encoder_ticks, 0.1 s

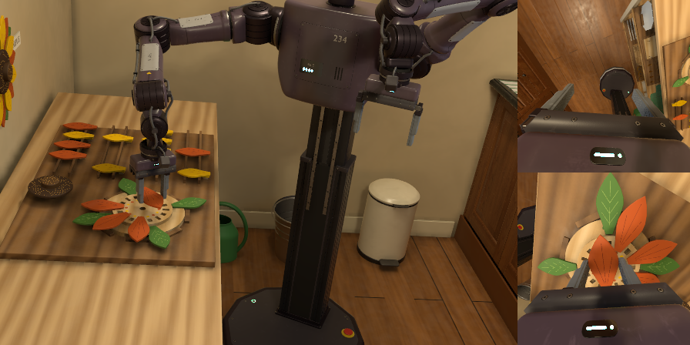R joints 75 58 -90 91 -77 -8 -111, 481 -324 102, 0 0 -100, 80 -60 0, 54. L joints -26 143 43 106 -77 44 144, 454 235 422, 0 0 -100, 0 -100 0, 110. Torso joints 861. Base. Camera 1788 413 980, -84 -29 -46, -37 92 10
2897,2708,1023,3079,1176,1952,782,54,1748,3680,2536,3255,1174,2554,3684,110,861,0,0,2048

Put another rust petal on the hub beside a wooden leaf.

2941,2630,962,3063,1191,1967,708,43,1749,3681,2537,3254,1173,2555,3682,110,860,0,0,2048
